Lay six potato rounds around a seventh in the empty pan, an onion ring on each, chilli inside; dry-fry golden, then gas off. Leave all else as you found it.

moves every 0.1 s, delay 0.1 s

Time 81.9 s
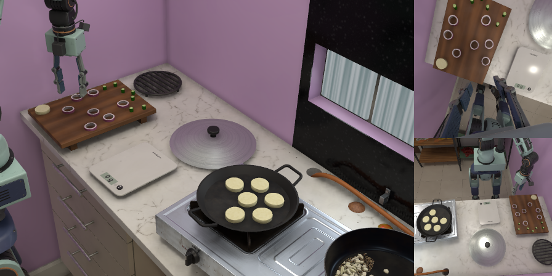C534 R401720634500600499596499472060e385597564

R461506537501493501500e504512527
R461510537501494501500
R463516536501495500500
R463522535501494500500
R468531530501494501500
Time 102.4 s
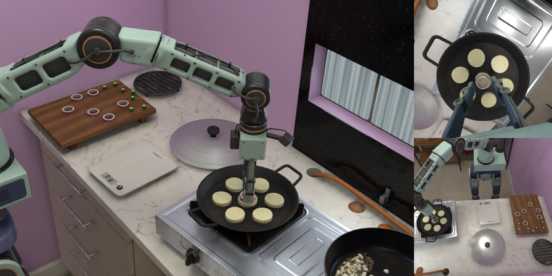C534 R529732533500600500497500400046e445637538

R478476533500495500500
R473484540500493500500
R471491543500491500500
R469495544501489499500
R469498545501489499500e478479510
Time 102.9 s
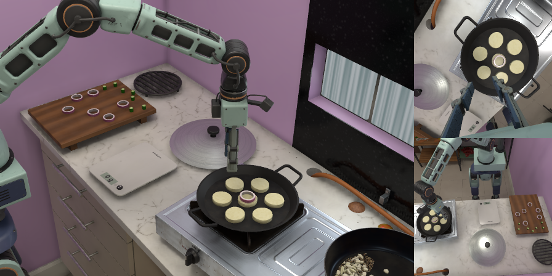C534 R517721551501600501508500400053e433621546

R469499544501489500500
R470500544501488500500
R470500545501488499500
R469500545501487499500
R469500544501487499500
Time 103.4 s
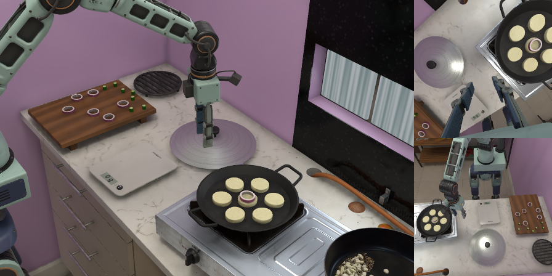C534 R500720576503600503530502405053e422612552

R470500544501487500500
R469500544501487500500
R469500544501487499500
R469500545501487499500
R469500545501486499500
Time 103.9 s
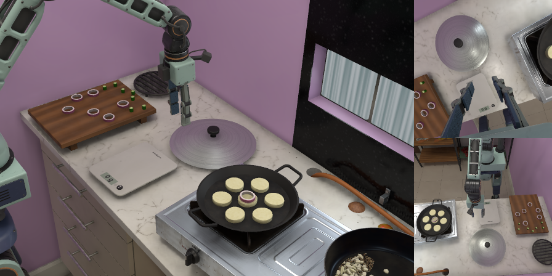C534 R483720601504600505553502415053e414608559

R470500545501486499500
R470500544502487499500
R469500544502487499500
R470500544501487499500
R470500546501487499500
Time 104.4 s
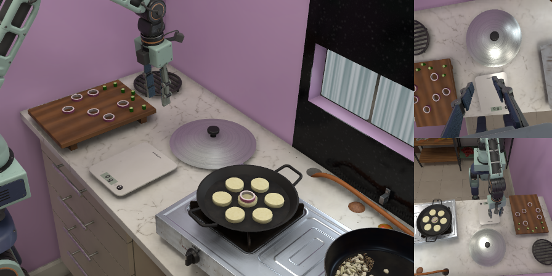C534 R466720626505600508573502432053e409607567

R470502544501488499500
R469503544501487499500
R469506544501488499500
R470510544502489499500
R471516542502489499500
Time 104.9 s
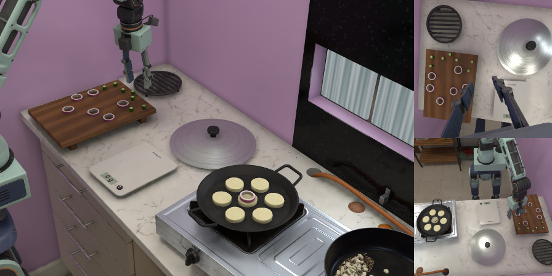C534 R450722651505599510587501452053e406611578

R472521540501490500500
R476530535501491500500
R481537528502492499500
R488537518501495499500
R494531509501498500500
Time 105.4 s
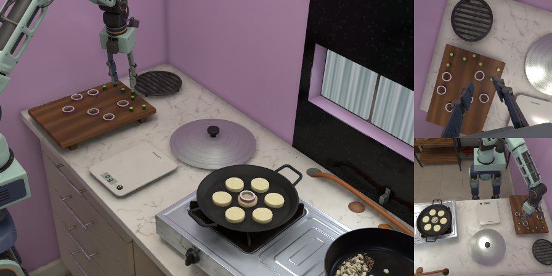C534 R436736671504599512595500469053e406622592

R498521504
R500513500
hold
R500502499
hold
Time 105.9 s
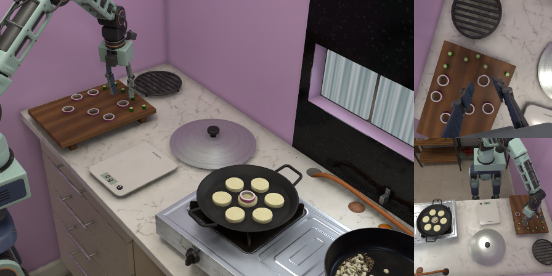C534 R434747674504599513596500471053e407627597

hold
hold
R500508500
R500515500
R500518500
R500516500
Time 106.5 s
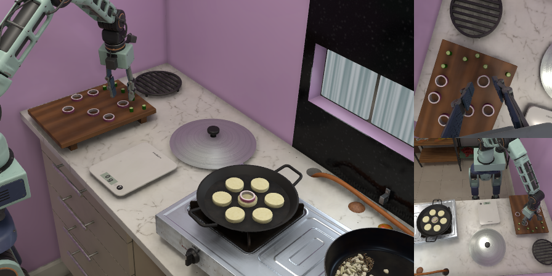C534 R434750674504599513596501470053e408629598

R500512500
R500506500
R500503500
hold
hold
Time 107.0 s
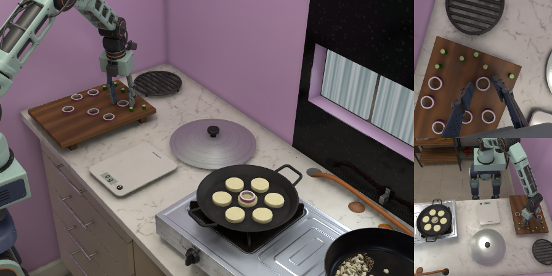C534 R434756674504599513596500470053e409632599

R500500500500500500486
hold
hold
hold
hold
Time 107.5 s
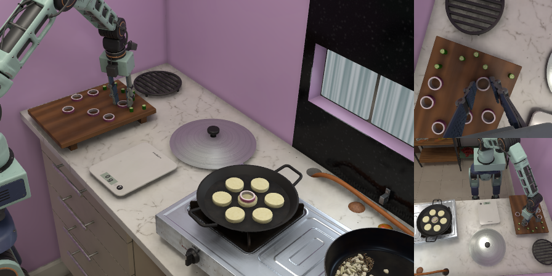C534 R434756674504599513596500470039e409632600

hold
R500490500
R500482500
R500480500
R500483500
R500490500
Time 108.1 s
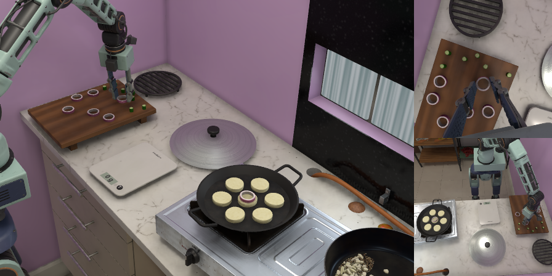C534 R434750674504599513596500470039e408628598

hold
hold
hold
hold
R501488499500501499500
R503475497500503499500
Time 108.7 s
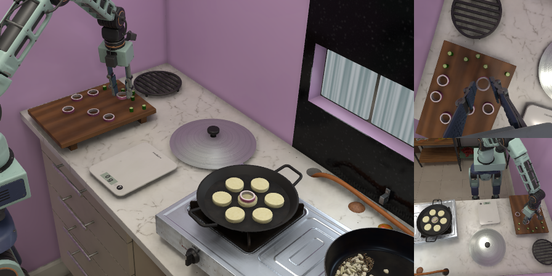C534 R434747674504599513596500470039e407627597

R507465490500505500500
R514462482500507501500
R522463474500509500500
R527468467499510500500
R529478463499510501500
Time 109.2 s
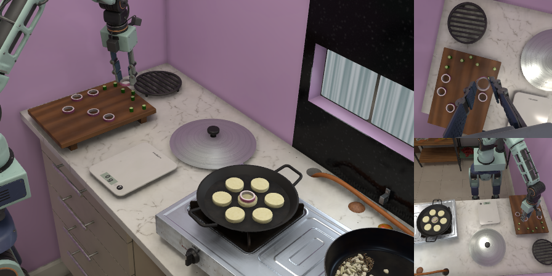C534 R440729666506599513592500460039e404616587

R533485461500510500500
R534490459500510500500
R534493458499511500500
R534497458499512500500
R534499458500512500500
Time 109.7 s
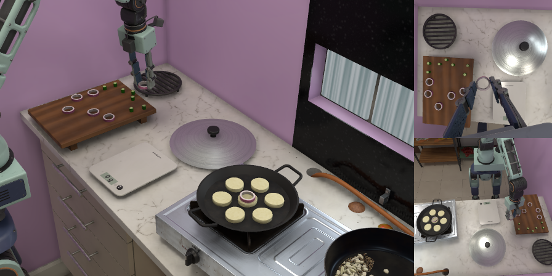C534 R458721644508599512582500442039e406609574

R535500457500512500500
R535499457499512500500
R534500457499512500500
R534500458500512500500
R535500458500513500500e512502485
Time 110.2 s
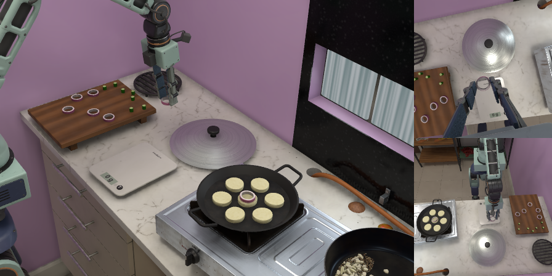C534 R477720620510599509566500425039e410607565

R535501458499513500500e513504487
R535500457499513499500e513505488
R534500459500512499500e513505489
R535500457500512500500
R535500457500512500500
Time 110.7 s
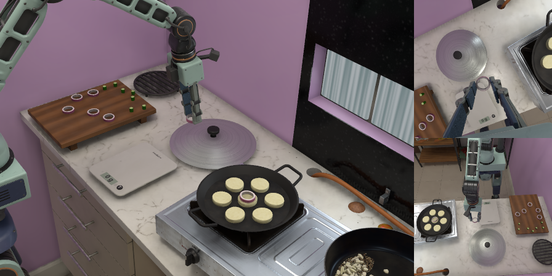C534 R495720597512599507546500411039e417609558

R534500458500512500500
R534500457499512500500
R535500458499512499500
R536500457500512499500
R535500457500511499500
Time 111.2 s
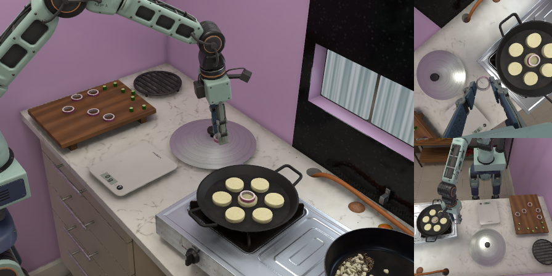C534 R515720573513599503525500403039e427616552

R534500457500510499500
R533500459500509500500
R535500457500509500500
R535503457500509499500
R534505459500508499500
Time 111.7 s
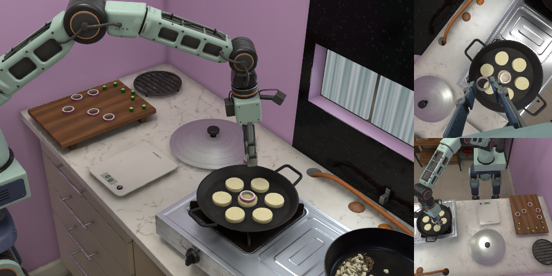C534 R533720549513599501506500400039e439628544

R528508466500505499500
R520512474
R511511486499501499500
R505509495
hold
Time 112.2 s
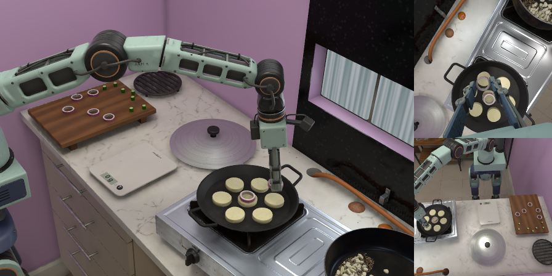C534 R546725533513599500497500400039e449645537

R501501500
hold
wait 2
R500500500
R500504500
R499512501
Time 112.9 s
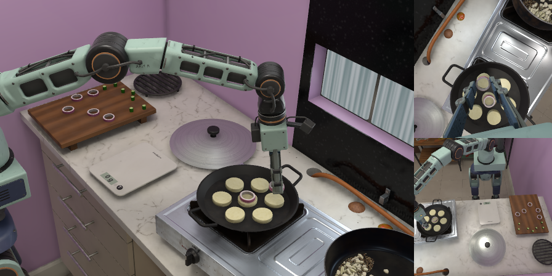C534 R546726532514599499497500400039e449646537

R499518502
R499518502
R500514501
R499509500
R500504500500500500507
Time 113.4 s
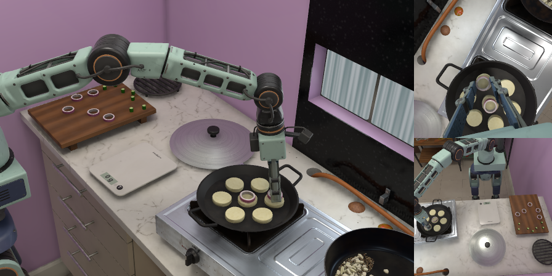C534 R546734533514599499497500400039e450648537

R500501500
hold
hold
hold
hold
R500491500
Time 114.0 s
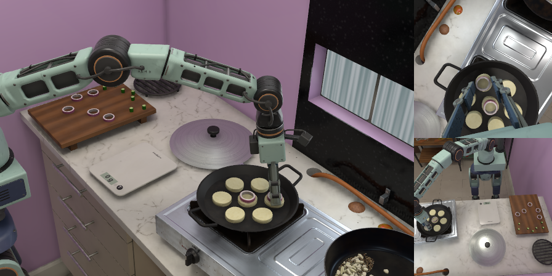C534 R546735533514599499497500400046e450648537

R498481502
R490473508
R480472516500499500505
R470478525500496500500
R463485531500493501500
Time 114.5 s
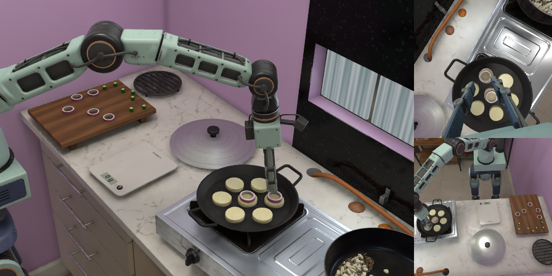C534 R542725537514599499498500400048e446638539

R459491534500491501500
R459495535500490501500
R459498534499490501500
R459500534499489501500
R459500534500489502500
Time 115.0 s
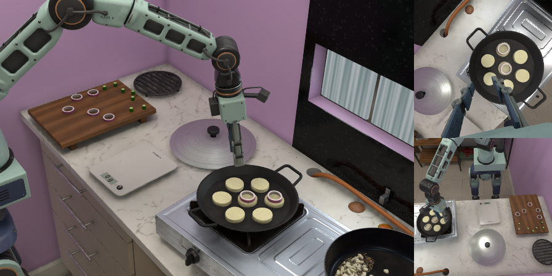C534 R520720555514599501515499401051e429617546

R459500533500489502500
R460500533499488501500
R459500535499488501500
R458500535500488502500
R458500534500487502500
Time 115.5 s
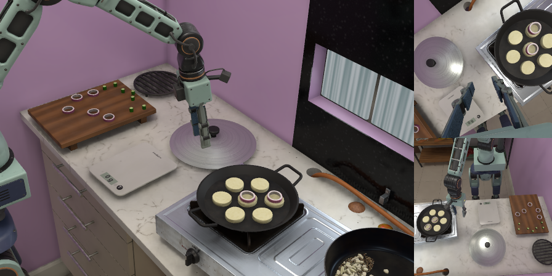C534 R498720574513599503536498407051e415607551

R459500534500487501500
R459500534500487501500
R459500534499486501500
R460500533499486501500
R459500534500487501500
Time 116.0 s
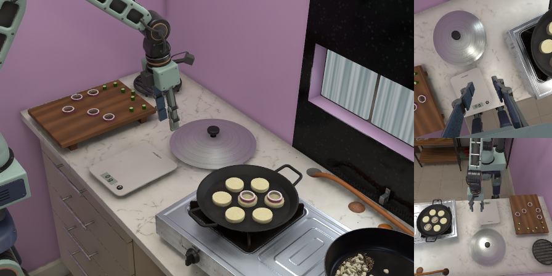C534 R475720593511599505558498419051e404601554

R458500535500487501500
R459500534500486501500
R459500534500486501500
R459500534500487502500
R459500534499487502500
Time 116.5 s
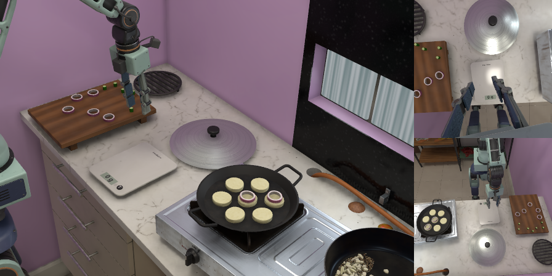C534 R452720612508599507577498437051e396598558

R458500535500487501500
R459500534500487501500
R459500533500487501500
R460501533500488501500
R459502534500488501500
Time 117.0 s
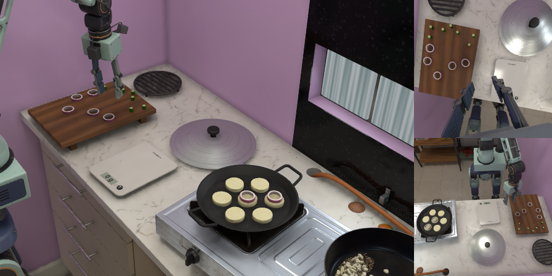C534 R429720631505600507591499458051e392599564

R459503534500489501500
R460507533500489501500
R460511533500489501500e502511523
R461516533500490501500e503514526
R465522530500491500500
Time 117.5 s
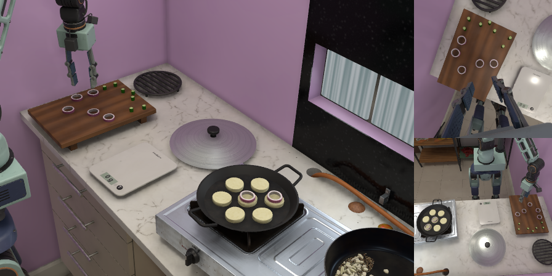C534 R406723650502600507598499479051e391603575

R469530526501491500500
R473537522501492501500
R483536514
R492530506501499500500
R498520502
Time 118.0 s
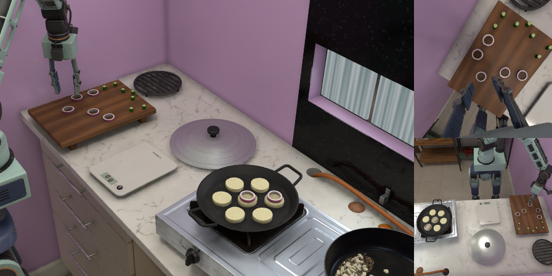C534 R391740663500600506600500493051e391614592

R500512500
R500506500
hold
hold
hold
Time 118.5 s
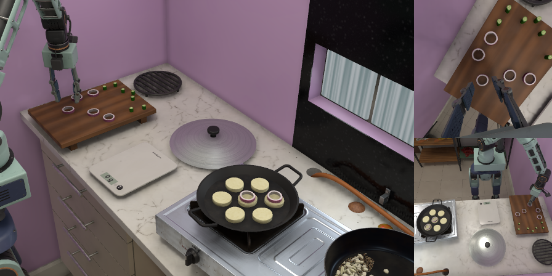C534 R390747664501600507600500493051e391617595

hold
R499507500
R498515500500501500500
R498519500
R499517500500501500500
R500512500500501500500
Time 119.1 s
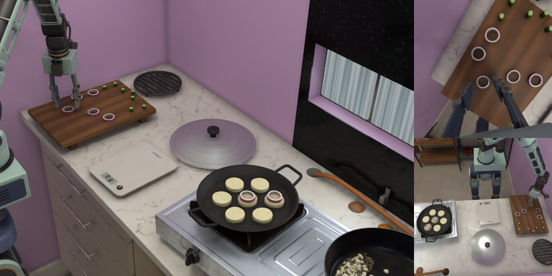C534 R390753664501600507600500492051e391619598

R500507500
hold
hold
R500500500500500500487
hold
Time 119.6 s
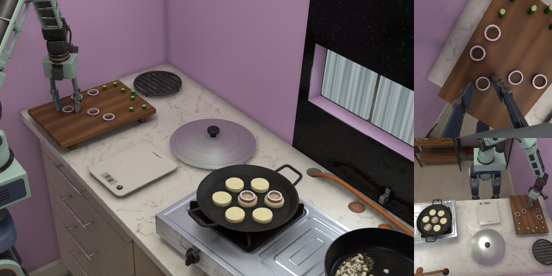C534 R390756664501600507600500492051e391621600

hold
hold
hold
hold
R500491500
R500482500
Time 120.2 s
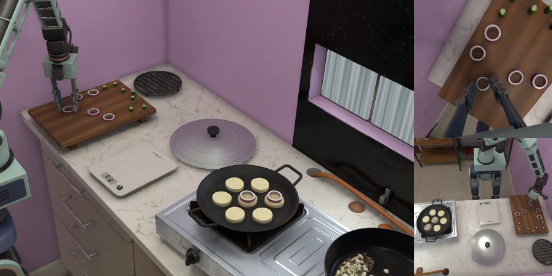C534 R390756664501600507600500492038e391621600

R500480500
R500483500
R500490500
hold
hold
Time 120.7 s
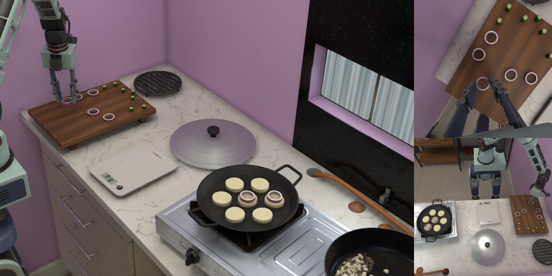C534 R390747664501600507600500492038e391617595

hold
hold
R501489499500502500500
R504476498500504500500
R510466493500505500500
R516461487500507500500
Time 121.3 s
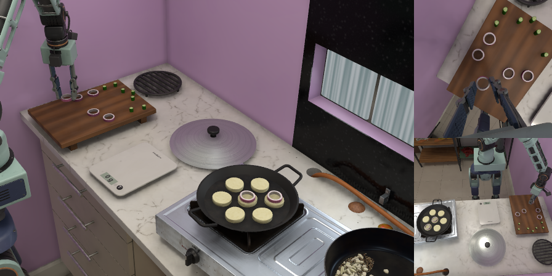C534 R390742664501600507599500489038e390614593

R525463480500509500500
R532469475499509500500
R538477471499510501500
R541484469500511500500
R541490468500511500500
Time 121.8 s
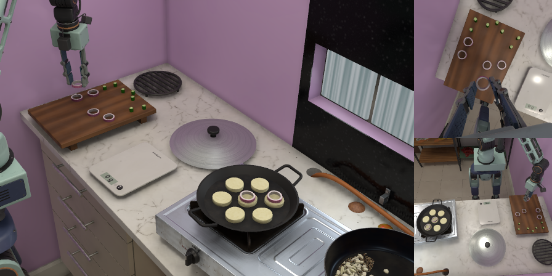C534 R405724652502600507596500472038e390603576

R541493468499511500500
R542496468499511500500
R544498467499512500500
R543499468499512499500
R542501468499513499500
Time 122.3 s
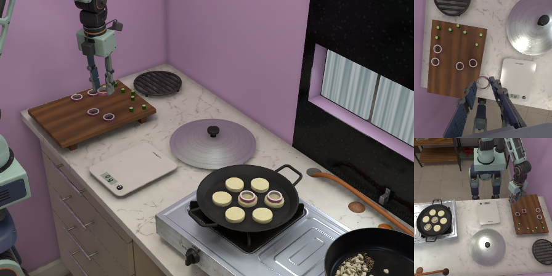C534 R428720634503600506588501452038e393600566

R543501467500513500500
R543500467500513500500
R542500468500513500500
R542500468500513499500
R543500467499513499500
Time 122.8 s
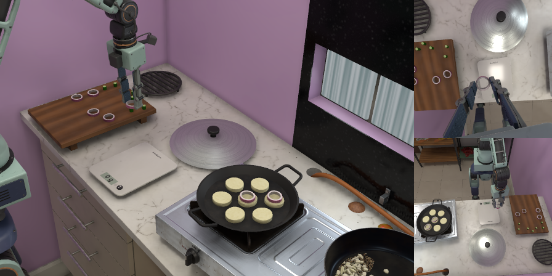C534 R452720615504600506573501432038e398600560

R543500467499513500500
R543500468500513500500
R542500467500513499500
R543499467500513499500
R542500468500513500500
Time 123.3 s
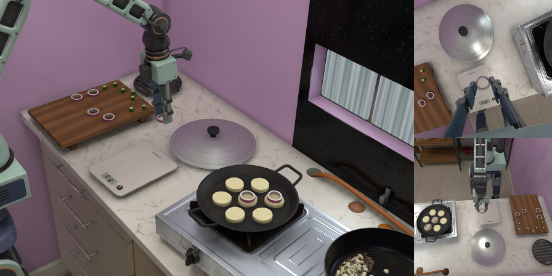C534 R475720597505600504554500416038e407603557

R543501468500512500500e523512492
R543500467499512499500e523513491
R542500467500511499500e522514493
R542500467500511499500e523516493
R542500468500511499500
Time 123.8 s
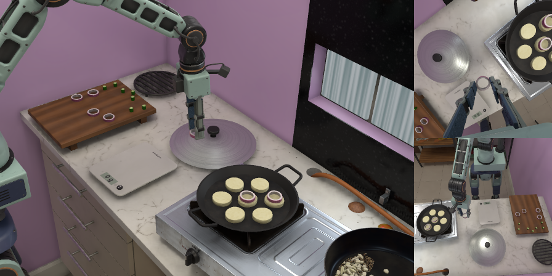C534 R499720578506600502533500406038e420610553

R543500468500511499500
R543500467500510499500
R542501467500509500500
R542502467500509499500
R541505469500508499500
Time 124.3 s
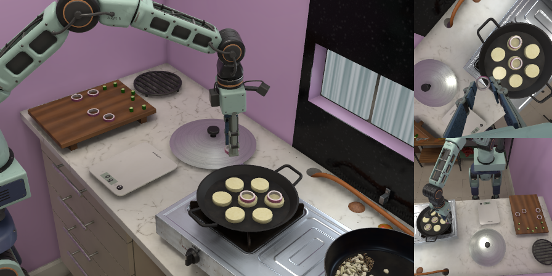C534 R522720560506600501514500401038e435623548

R533508475
R525512481499502499500
R514511490
R506509496500500499500
R502504499
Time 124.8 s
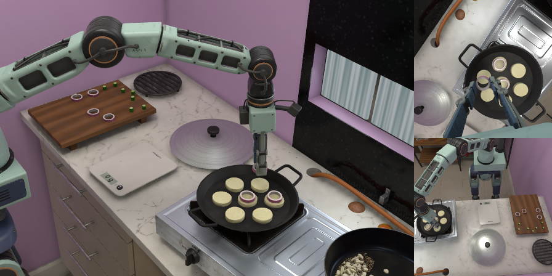C534 R538725548506600500506500400038e447640544

hold
R500500500
hold
hold
R500508500
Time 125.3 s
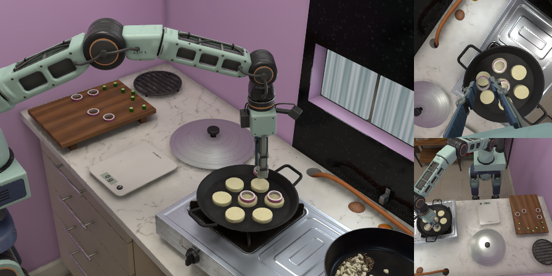C534 R538726547507600500506500400038e447641543

R499516501
R499519501
R500517500
R500511500
R500506500500500500508
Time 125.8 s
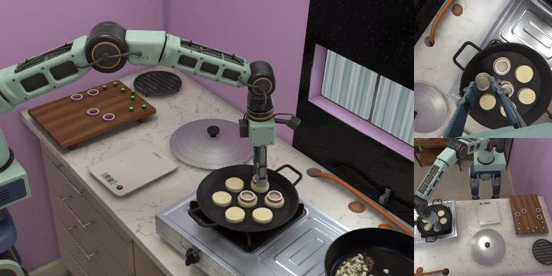C534 R538734548507600500506500400038e448643544

hold
R500501500
hold
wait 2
R500491500
R498481502
